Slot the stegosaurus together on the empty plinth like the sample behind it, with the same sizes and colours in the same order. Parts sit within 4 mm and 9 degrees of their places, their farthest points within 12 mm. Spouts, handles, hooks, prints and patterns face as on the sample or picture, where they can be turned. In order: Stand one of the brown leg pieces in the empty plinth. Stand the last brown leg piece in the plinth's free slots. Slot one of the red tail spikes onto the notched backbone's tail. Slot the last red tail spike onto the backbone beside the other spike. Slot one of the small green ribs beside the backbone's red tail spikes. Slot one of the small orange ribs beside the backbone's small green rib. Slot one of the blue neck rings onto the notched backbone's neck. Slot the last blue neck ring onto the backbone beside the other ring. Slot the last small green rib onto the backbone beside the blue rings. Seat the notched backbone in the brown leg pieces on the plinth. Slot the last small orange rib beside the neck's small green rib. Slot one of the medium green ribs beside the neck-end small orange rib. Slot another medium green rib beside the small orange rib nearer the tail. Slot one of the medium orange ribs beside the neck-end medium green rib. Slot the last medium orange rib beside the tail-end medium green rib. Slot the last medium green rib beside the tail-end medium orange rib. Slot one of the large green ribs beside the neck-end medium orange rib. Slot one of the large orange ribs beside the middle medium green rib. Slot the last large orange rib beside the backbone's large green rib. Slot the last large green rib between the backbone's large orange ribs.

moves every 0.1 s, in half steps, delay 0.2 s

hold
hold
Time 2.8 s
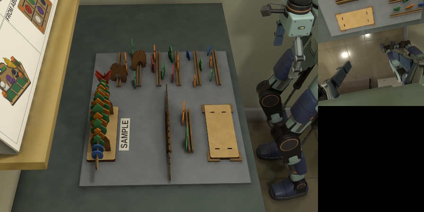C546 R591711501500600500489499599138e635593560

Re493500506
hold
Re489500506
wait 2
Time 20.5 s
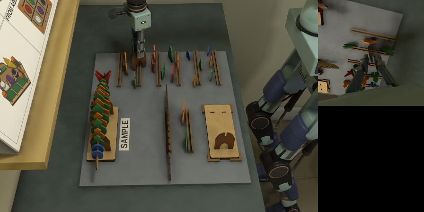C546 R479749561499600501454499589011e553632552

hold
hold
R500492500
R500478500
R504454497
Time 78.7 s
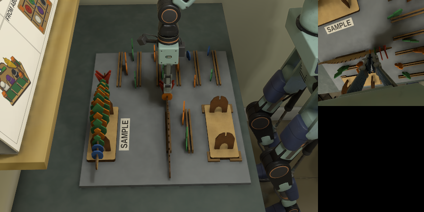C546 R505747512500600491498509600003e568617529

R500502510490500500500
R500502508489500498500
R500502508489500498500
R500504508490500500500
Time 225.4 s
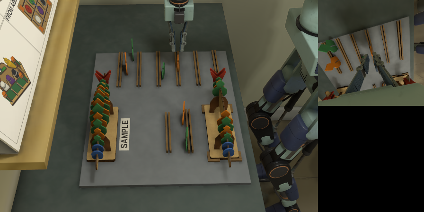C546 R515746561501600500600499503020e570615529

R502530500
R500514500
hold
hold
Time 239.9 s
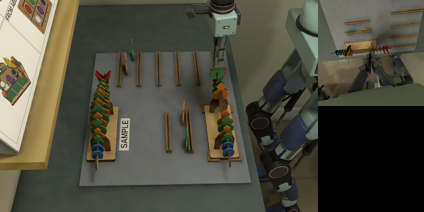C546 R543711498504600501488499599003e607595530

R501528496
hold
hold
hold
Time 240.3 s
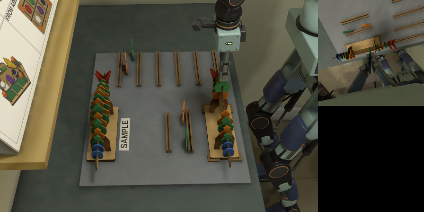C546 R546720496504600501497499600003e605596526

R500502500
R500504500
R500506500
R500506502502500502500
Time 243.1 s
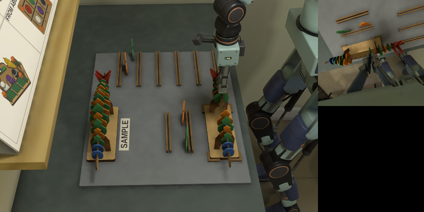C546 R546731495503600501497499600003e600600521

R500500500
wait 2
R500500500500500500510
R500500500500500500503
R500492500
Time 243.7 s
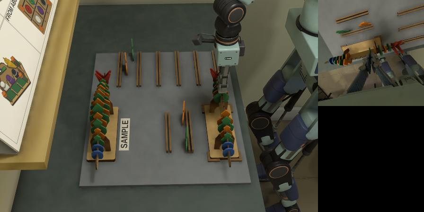C546 R546731495503600502497498600003e600600521

R500480500
R497468505
R490464512500502500500
R475468528500510500500
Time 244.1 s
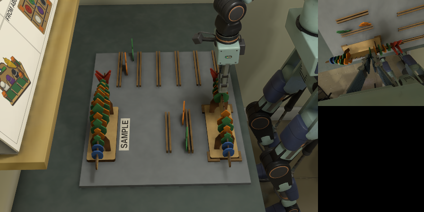C546 R546728496503600502497499600008e602598523

R457480548500522500500
R443492562500530500500
R440500567500534500500
R441504569502536502500
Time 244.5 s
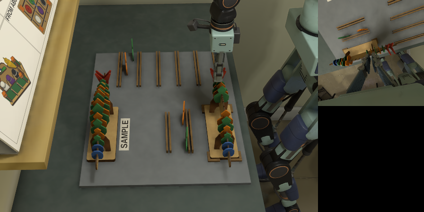C546 R539722503503600501509499600008e600598526

R440504567502536502500
R440506567500536502500
R440508567500536502500
R442508569500536502500
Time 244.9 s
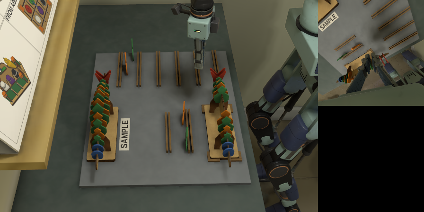C546 R526723518503600501535498594008e592601527

R442508567500536502500
R440508567500536502500
R440508567502536502500
R440508567502536502500e451534502
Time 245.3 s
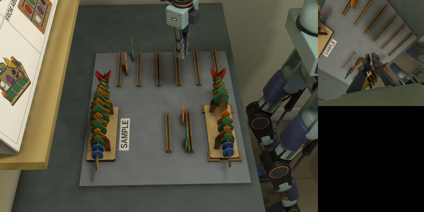C546 R513725533503600500559498580008e582606528

R442508565500536502500
R440508565500536502500
R440508567500536502500
R440510567500536502500
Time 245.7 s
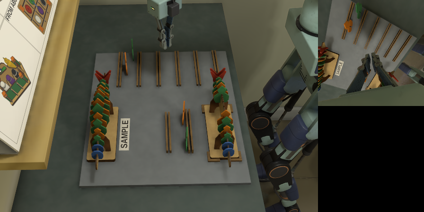C546 R500727547503600500579498561008e571614530

R441510569500536502500
R440512567500536502500
R442514567501536504500
R444518564501534504500
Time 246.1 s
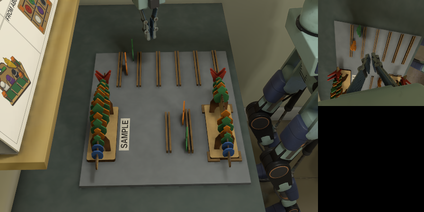C546 R487729562502600500593498537008e559625537

R445522562500532502500
R455526550502522502500
R471526530500512502500
R488516513500504502500
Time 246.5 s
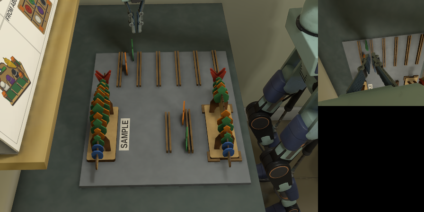C546 R475733576502600500599499513008e550637545

R497508505
hold
R500500500
hold
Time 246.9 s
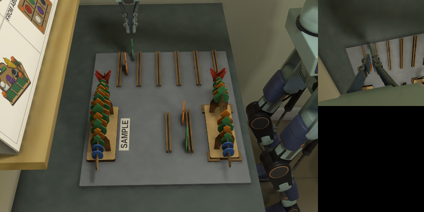C546 R472736579501600500600499509008e549640546

R500504498500500500512
R501514494
R502530491500498500500
R502546491
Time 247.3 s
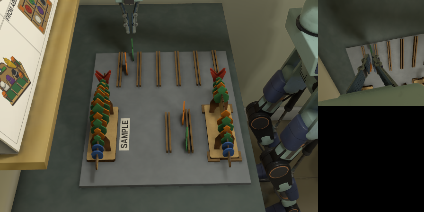C546 R472737578501600500600499509015e548640546

R501548494500498500500
R501538496
R502522500
R500510500
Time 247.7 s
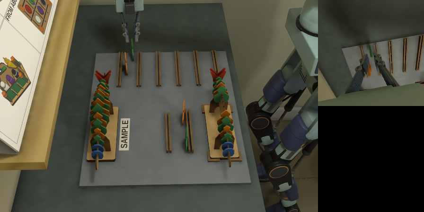C546 R473747577501600500599499511020e547643545

hold
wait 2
R500498502500500500480
hold
R500500500
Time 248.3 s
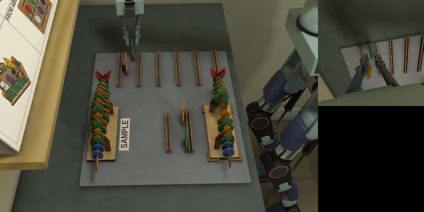C546 R473748577501600500599499511020e547644545

hold
hold
hold
R500494500
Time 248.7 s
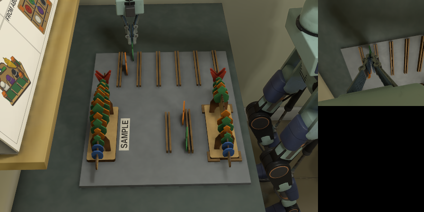C546 R473748577501600500599499511003e547644545

R500482500
R506468491500498500500e511480485
R519458474500494500500
R533456452500486500500
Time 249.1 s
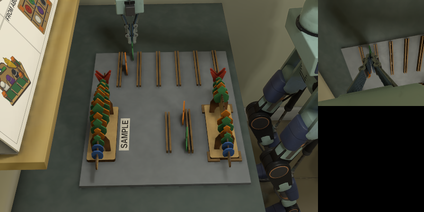C546 R473745577501600500599499511003e548642544

R549458437500474498500
R556464425500466498500
R557468419502464498500
R559472417500464498500
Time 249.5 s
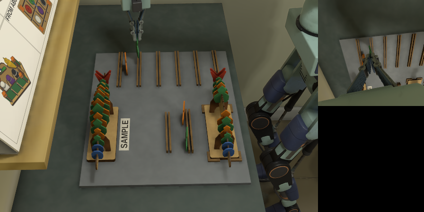C546 R481736566500600500597500525003e557628536

R559474419499464496500
R559474421499464496500
R559476419500464498500
R559476417500464498500
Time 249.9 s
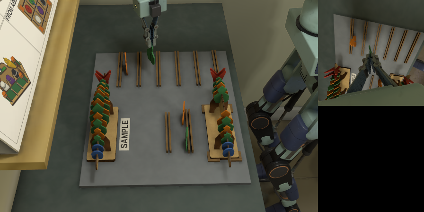C546 R494730548501600500586499551003e569616528

R559474417500464498500
R559474419500464498500e553468481
R559476419499464496500e552472483
R559476419499464496500e551474490
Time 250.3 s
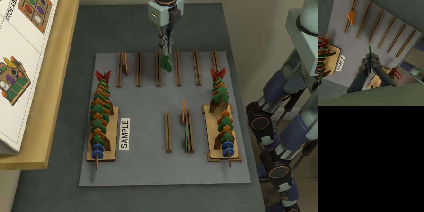C546 R507724530501600501569499572003e582608524

R559476419498464498500
R559474419498464498500
R559474419500464498500
R559476419500464498500
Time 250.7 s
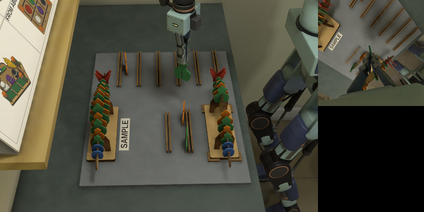C546 R520719512502600500546499589003e593602523

R559478419500464498500
R559478419500464498500
R559482417498466498500
R558488421498468498500
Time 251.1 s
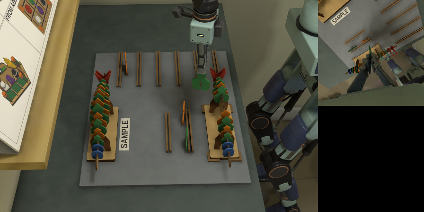C546 R533714495502600501520498598003e602599522

R551496430500476498500
R536506448500484498500
R519518472
R506516491
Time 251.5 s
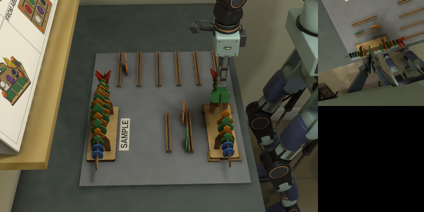C546 R545712478503600502499498600003e605598520

R502508500
hold
R500500500
hold
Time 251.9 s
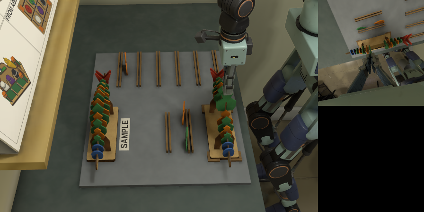C546 R546714476504600501497499600003e605599519

R500502500
R498506500
R498510500
R500512500
R500512500
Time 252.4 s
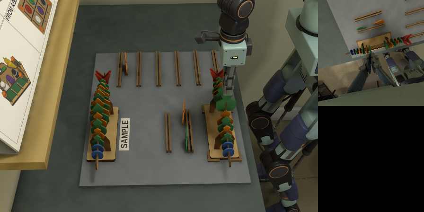C546 R546715476504600501497499600003e605599519

R500510500
R500512500
R500512502
R500512502
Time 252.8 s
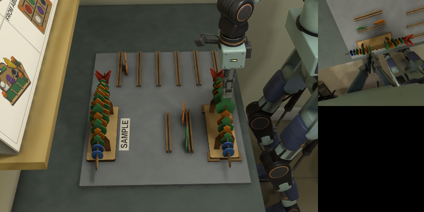C546 R546718476503600501497499600003e604600518

R500512500
R502512500
R502512500
R500512500
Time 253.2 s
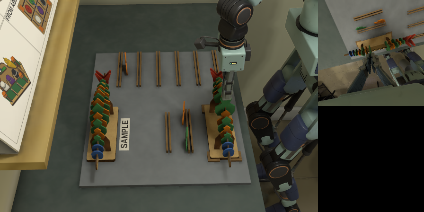C546 R546720476503600501497499600003e603600517

R500512500
R500512500
R500512500
R500512500
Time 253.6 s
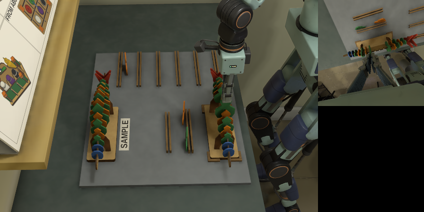C546 R546723476503600501497499600003e602601516

R500512500
R500512502
R500512502
R500512500
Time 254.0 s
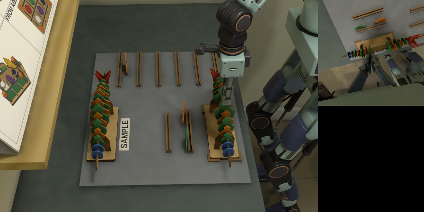C546 R546725476503600501497499600003e602602515

R500514500
R500512500
R500512502e502504489
R500512502
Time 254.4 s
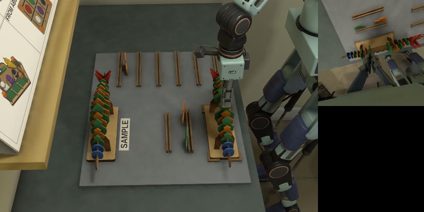C546 R546727476504600501497499600003e601603514

R502514502
hold
R500512502
R500508502
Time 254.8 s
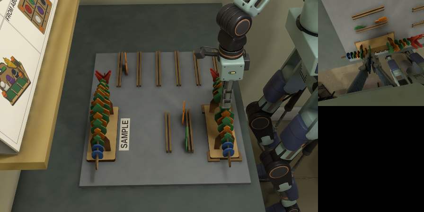C546 R547728476503600500498500600003e601603513

R500504500
hold
R500502502
hold
hold
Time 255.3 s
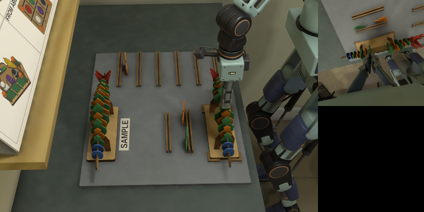C546 R546728476503600501497499600003e601603513

R500502500502500500510
R500498500502500500503
R500484500
R500472502
R492464510500502500500
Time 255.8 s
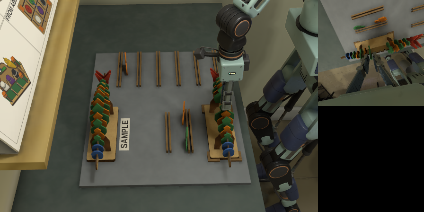C546 R546727476504600502497499600010e602603513

R480464520500506500500
R457476541500518500500
R440490559500528500500
R431500571500536500500
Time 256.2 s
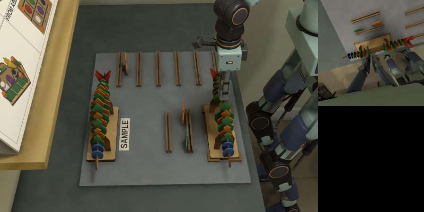C546 R542720481503600501504499600008e602601517

R429504572500538502500
R429508573500538502500
R431512573500538502500
R431512571502538502500
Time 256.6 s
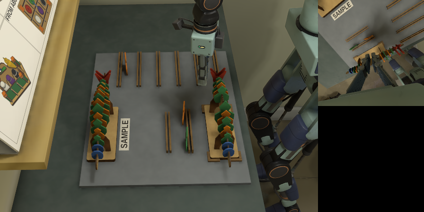C546 R527721497503600500531499595008e594603519

R430510569502538502500
R431512571500540502500
R433512571500538502500
R431510571500538502500
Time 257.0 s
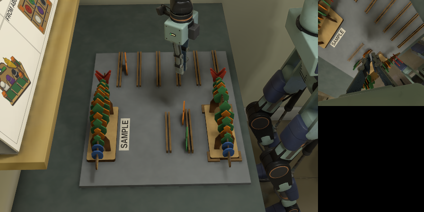C546 R511723512503600500558498582008e584608520

R431512571500538502500
R433512571500538502500e448540506
R431512571500538502500
R432512569500538502500
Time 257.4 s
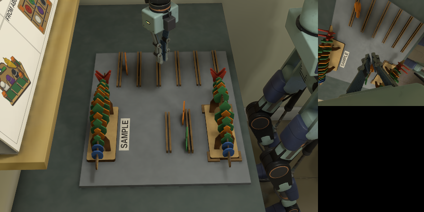C546 R496726528503600500579498561008e572616522

R431512571502538502500
R432514569503538504500
R432518569501538504500
R434524568500534502500
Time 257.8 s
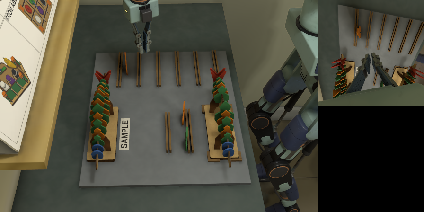C546 R481728543502600500594498535008e560627527

R439528563500530502500
R457528541500520502500
R478524523
R489514508
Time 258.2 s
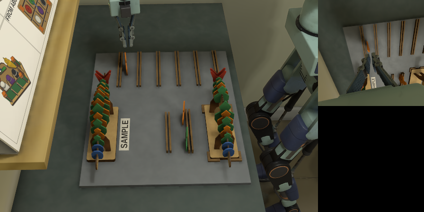C546 R469734556502600500599498514008e550640536

R496504503500500502500
hold
hold
R502510498500500500512
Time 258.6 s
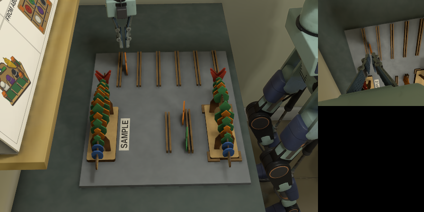C546 R467736557501600500599499513008e549642537

R502524500
R502540500
R500548500
R500542500
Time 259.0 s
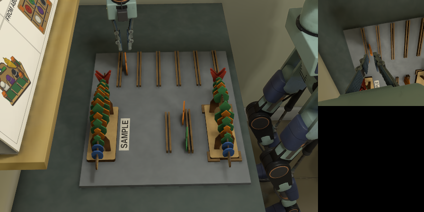C546 R468741557501600500599499513020e548644536

R500528500
R500514500
hold
hold
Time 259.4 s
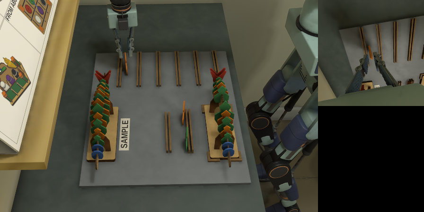C546 R468747557501600500599499513020e547647537

hold
R500500500500498500480
hold
hold
hold
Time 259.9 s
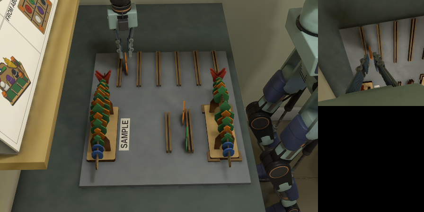C546 R468747557501600500599499514007e547647537

hold
hold
R500492500
R500478500
R504454497500496500500
